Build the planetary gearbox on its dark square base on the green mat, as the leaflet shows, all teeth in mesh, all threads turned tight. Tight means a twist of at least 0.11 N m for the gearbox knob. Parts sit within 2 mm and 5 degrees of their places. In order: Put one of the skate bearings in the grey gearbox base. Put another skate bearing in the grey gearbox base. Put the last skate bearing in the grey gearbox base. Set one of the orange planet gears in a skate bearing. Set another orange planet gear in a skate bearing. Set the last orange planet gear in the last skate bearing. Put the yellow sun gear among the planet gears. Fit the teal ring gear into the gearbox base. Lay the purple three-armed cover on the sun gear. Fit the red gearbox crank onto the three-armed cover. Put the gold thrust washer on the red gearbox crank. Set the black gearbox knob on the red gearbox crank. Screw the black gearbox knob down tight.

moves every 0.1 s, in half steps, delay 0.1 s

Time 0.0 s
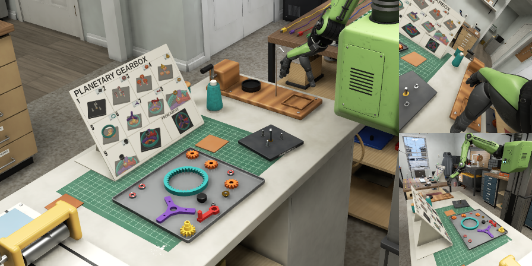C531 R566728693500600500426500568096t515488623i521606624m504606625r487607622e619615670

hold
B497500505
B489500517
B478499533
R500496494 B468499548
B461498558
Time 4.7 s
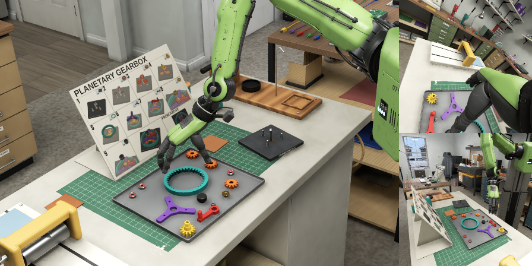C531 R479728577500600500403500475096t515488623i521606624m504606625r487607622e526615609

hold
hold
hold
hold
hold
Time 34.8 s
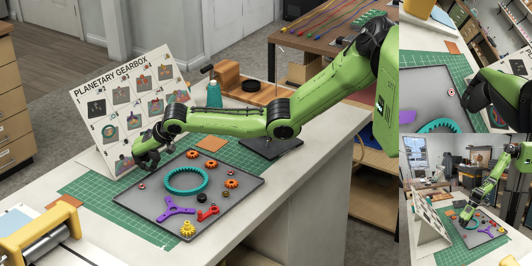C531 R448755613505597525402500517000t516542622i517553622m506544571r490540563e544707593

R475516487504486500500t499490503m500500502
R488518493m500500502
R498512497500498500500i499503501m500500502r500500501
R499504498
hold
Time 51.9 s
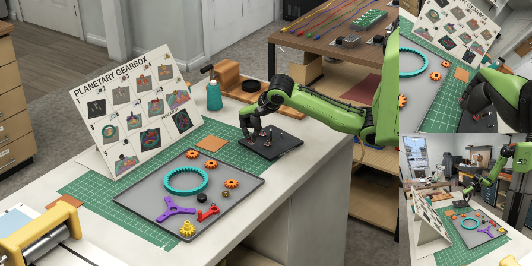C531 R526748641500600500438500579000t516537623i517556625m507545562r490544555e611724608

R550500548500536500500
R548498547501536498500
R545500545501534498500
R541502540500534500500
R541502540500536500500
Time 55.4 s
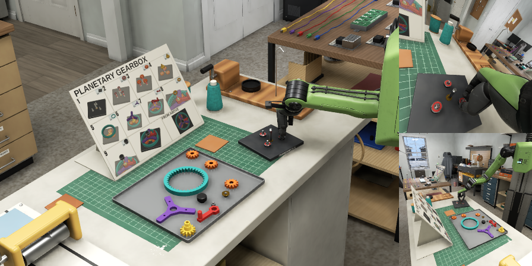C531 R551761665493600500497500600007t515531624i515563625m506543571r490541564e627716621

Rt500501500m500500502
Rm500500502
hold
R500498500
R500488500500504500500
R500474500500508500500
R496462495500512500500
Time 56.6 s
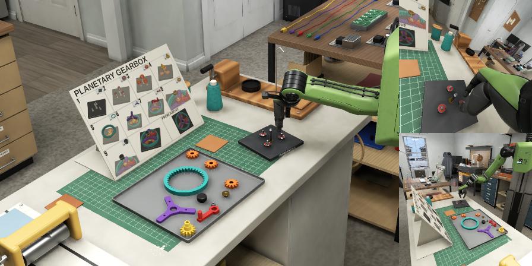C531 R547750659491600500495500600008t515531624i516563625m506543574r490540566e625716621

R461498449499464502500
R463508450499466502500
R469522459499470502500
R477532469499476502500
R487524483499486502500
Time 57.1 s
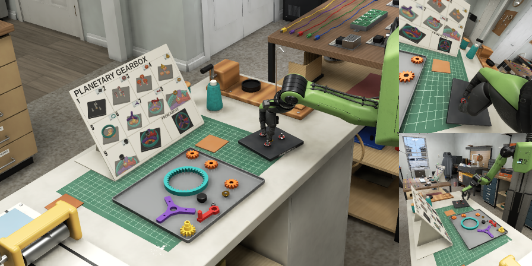C531 R537751646491600496464500593008t515531624i516563625m506543574r490540566e622721613

R495510492
hold
hold
R500498500
R500488500e502490501
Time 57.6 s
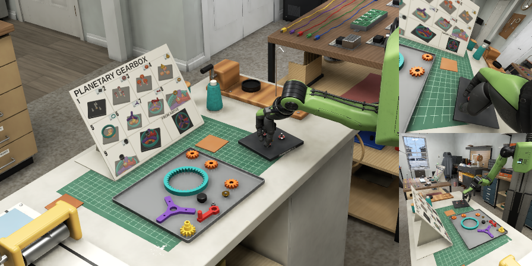C531 R535754644490599495458500591008t515531624i516563625m506543574r490540566e622722611

R500474500e502474501
R500464500e502462501
R500464500e503462499
R500476500e502474501
hold
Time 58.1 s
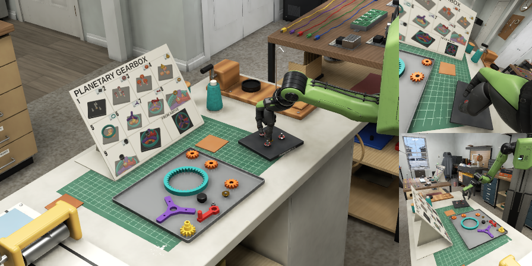C531 R535746644490599495458500591008t515531624i516563625m506543574r490540566e622715611

hold
hold
B500500506
B500500515
B500500520
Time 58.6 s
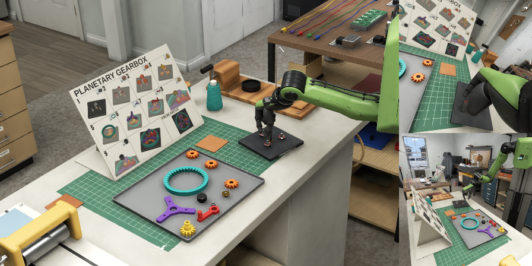C531 R534746643490599495457500590008t515531624i516563625m506543574r490540566e622714611

B500500514
hold
hold
hold
hold
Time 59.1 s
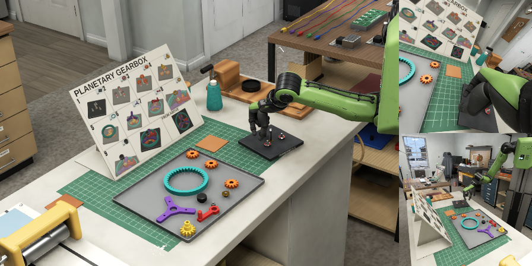C531 R530746640491599495454500589008t515531624i516563625m506543574r490540566e618714611

hold
R488502482500490500500t500497500i499503500
R475506463499480502500t500489500i499511500
R463508445499472502500t500485500i500515500
R455510435499468502500i500512500
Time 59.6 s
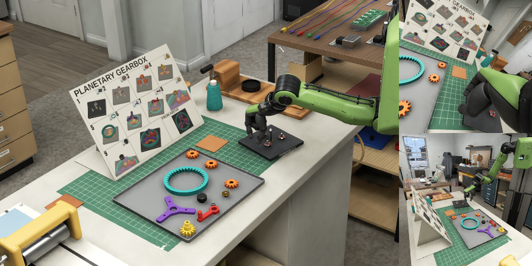C531 R527747635491599494445500584017t515524625i515569625m506543574r490540566e617716608

R453510428499468502500
R451512427498468503500
R451516427498470503500
R455520432499472502500
R463526445499478502500
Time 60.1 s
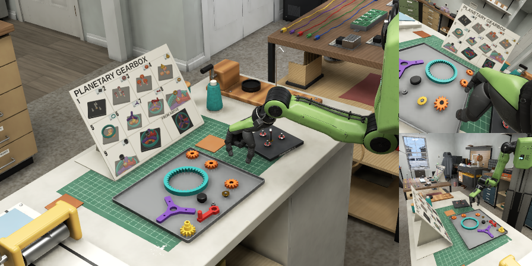C531 R514750616491599490423500564031t515515624i515578625m506543574r490540566e608720593

R474532460499484502500
R488532479
R497528493500496500500
R500516497
hold
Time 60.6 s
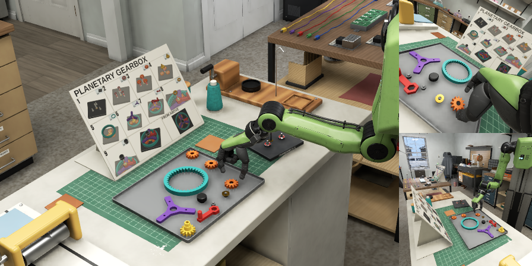C531 R509758609493599489416500555031t515515624i515578625m506543574r490540566e605722585

hold
R501500498
R500502500
R496512499
R494524498500498500500
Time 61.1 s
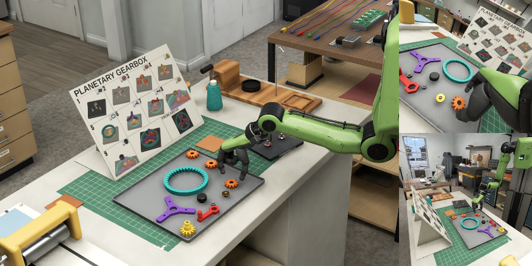C531 R509759609492599488416500555031t515515624i515578625m506543574r490540566e605722584

R495528497
R498524499
R500520500
R500514500
R500508500
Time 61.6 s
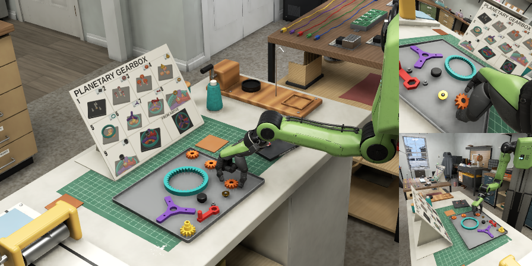C531 R508765608493599488416500554031t515515624i515578625m506543574r490540566e604722584

R500502500
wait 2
Rt500506500i500495500
hold
Ri500495500
Rt500505500i500495500
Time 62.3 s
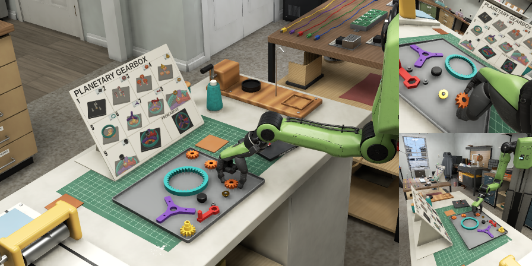C531 R508766608493599488416500554026t515518625i515574625m506543574r490540566e604722584

Rt500505500i500495500
Ri500495500
Rt500506500i500495500
Rt500505499i500496499
Rt501513497i501489497m500500498r500501498
Rt501519495i502483495m500500497r500500497
Rt501520495i502483495m500500497
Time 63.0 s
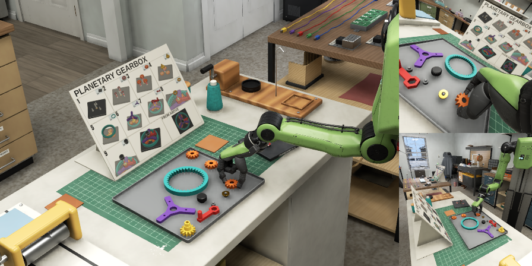C531 R508766608493599488416500554019t515522624i515569625m506543573r490541565e604722584

Ri502482495m500500497r500500497
Ri503482495m500500497r500500497
Rm500500497
Rm500500497r500500497
R500494500
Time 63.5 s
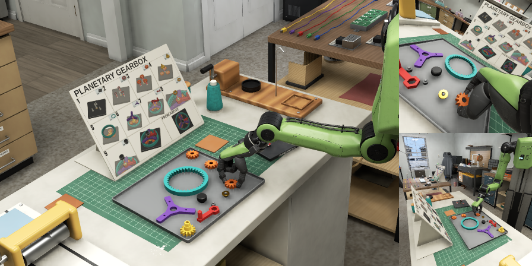C531 R508766608493599488416500554018t515523624i515568625m506543568r490540560e604722584

R500484500m500500497r500501497
R500470500
R500458500
R505446511500506500500m500501498r500501499
R512438525500512500500
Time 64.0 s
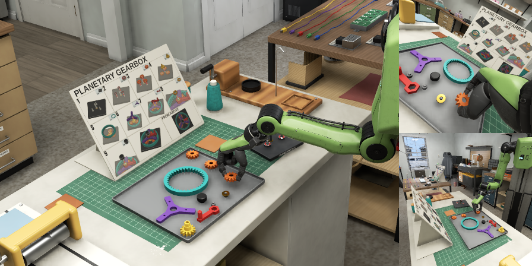C531 R508758609492599489416500555018t515523624i516568625m506543565r490541557e604722584

R521444544500520500500
R528460561500526500500t502518495m500501499r500501499
R533478572500532500500
R537490577500534500500
R535496578501534498500
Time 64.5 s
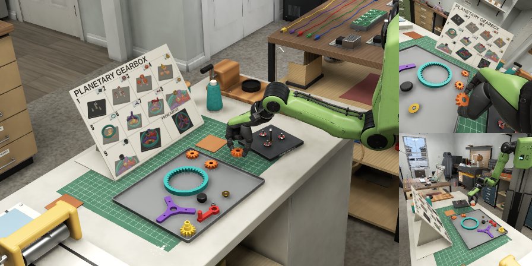C531 R515747624489599490431500573018t515523624i516568625m506545563r490543556e607720596

R535498578501534498500
R535500576500534500500
R534500573500534500500
R533498572501534498500
R531498571501534498500
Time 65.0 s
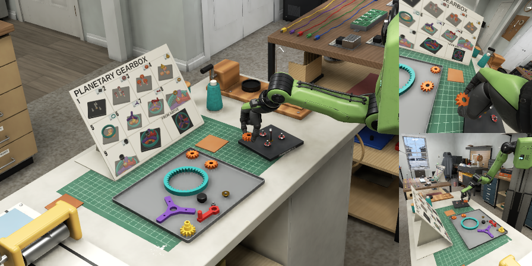C531 R524747644487599494458500591018t515524624i516568625m506545563r490543556e613715610

R531500568500534500500
R530500565500534500500
R531502563500534500500
R530506562500532500500
R525516554501524498500
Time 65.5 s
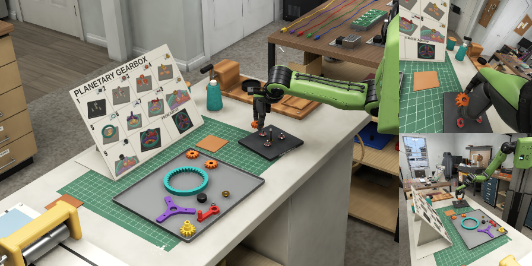C531 R532748662486599498489500599018t515524624i516568625m506545563r490543556e614709620

R521526544501516498500
R515530530
R508530513502498501500
R503524502502494501500
R501510498500496500500
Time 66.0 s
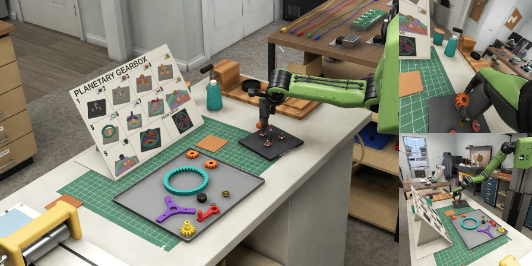C531 R536755671486599500498500600018t515524624i516568625m506545563r490543556e615707622

R500502500t503518496
hold
hold
R501504498500498500500
R503510500500496500500
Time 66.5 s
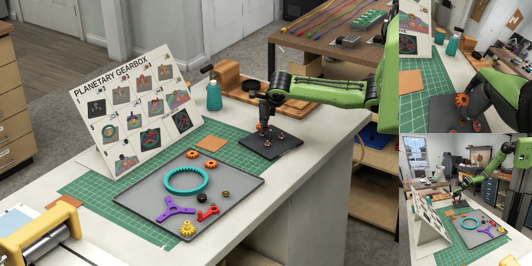C531 R536756671486599499497500600018t516523624i516568625m506545563r490543556e615708622

R503518500500494500500
R500520500500492500500
R500520500500492500500
R500520500500494500500
R500516500500496500500
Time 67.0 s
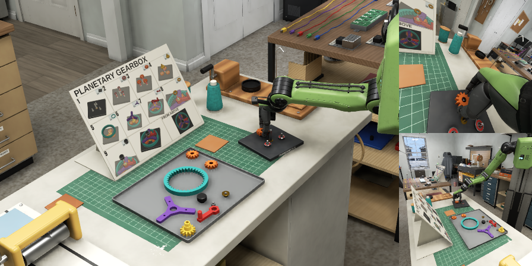C531 R537761671486599499491500600018t516523624i516568625m506545563r490543556e616708621

R500510500500496500500
hold
R500502500
hold
hold
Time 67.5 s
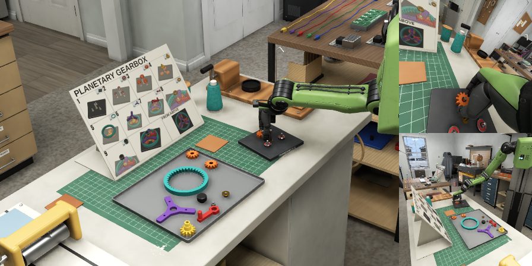C531 R537763671486599499488500599018t516523624i516568625m506545563r490543556e616709621

hold
Rt500514497i501487497
Rt500505499i500495499
Rt500499500i500501500
Rt500498500i500502500
Rt500497500i500503500
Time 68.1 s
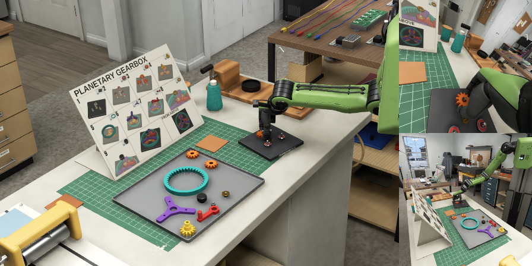C531 R537763671486599499488500599021t516521624i515570625m506545563r490543556e616709621

Rt500496500i500504500
Rt500496500i501505500m500499505r500498504
Rt499496500i500504500m500498507r500497506
Rm500499508r500497507
Rt499497500m500500506r500499506
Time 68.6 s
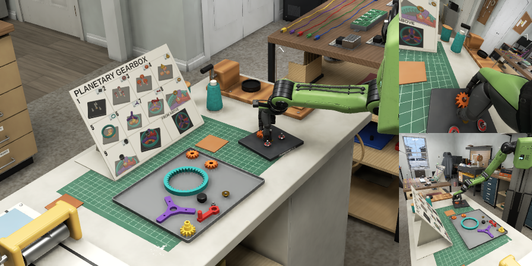C531 R537763671486599499488500599027t516517624i515576625m506544568r490540560e616709621

Rm500500505
Rr500501503
hold
hold
R500488500500504500500t499500500
R498476499500506500500
